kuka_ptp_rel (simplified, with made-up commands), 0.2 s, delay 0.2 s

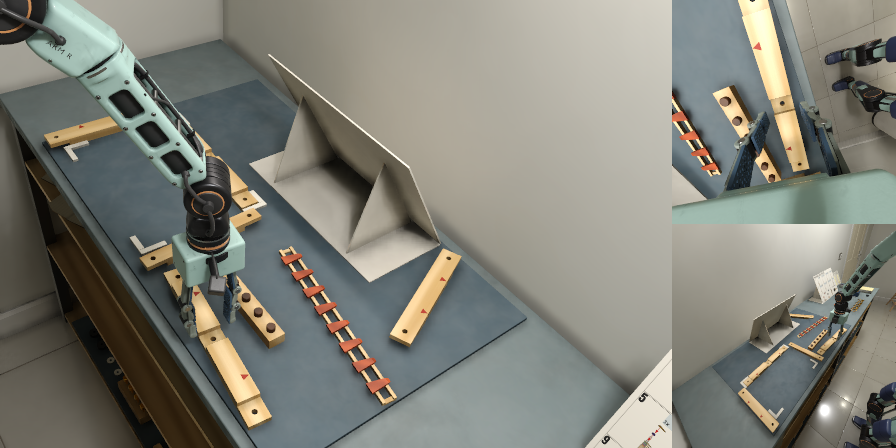R joints 13 43 -9 107 12 31 -112, 473 -162 66, -1 0 -100, -99 14 1, 56. Torso joints 455. Base. Camera 100 -799 974, 52 52 -68, 77 -63 10

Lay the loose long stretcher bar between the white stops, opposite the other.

PTP_REL {A1 0.18, A2 0.84, A3 0.25, A4 -0.23, A5 0.06, A6 -0.61, A7 -0.03}
